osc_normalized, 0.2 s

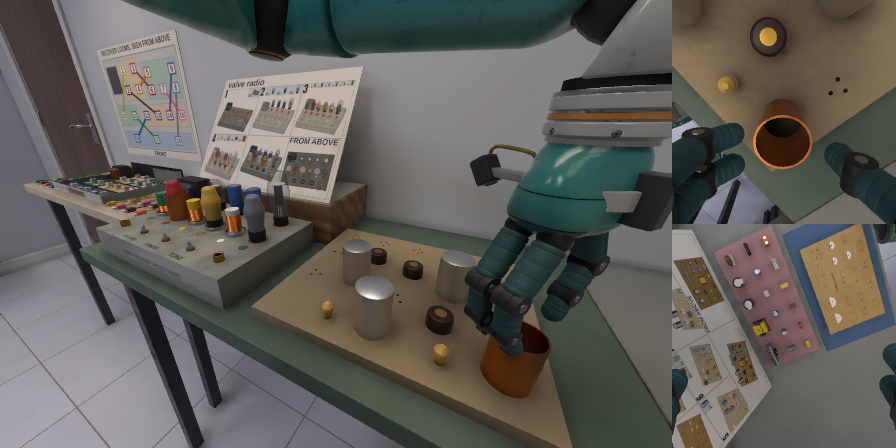R 297 -365 334, 0 1 -100, 0 100 1, 126, tips 0 -75 146, 12 74 147, -12 74 147. L 407 85 76, 1 0 -100, 93 -36 1, 53, tips 0 36 146, 12 -34 146, -12 -34 146. Base. Head 49 23. Camera 168 69 236, 61 69 -39, 75 -66 0

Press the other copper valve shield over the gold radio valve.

[0.000, 0.000, 0.000, 0.000, 0.000, 0.000, -1.00, 0.000, 0.000, 0.000, 0.000, 0.000, 0.000, 0.000, 0.000, 0.000, 0.005, -0.004, -0.076, 0.000, 0.000, 0.000, 0.29, 0.000, -0.031, -0.003, 0.000, 0.024, 0.000, 0.000, 0.024, 0.000, 0.000, 0.000, 0.000, 0.000, 0.000]
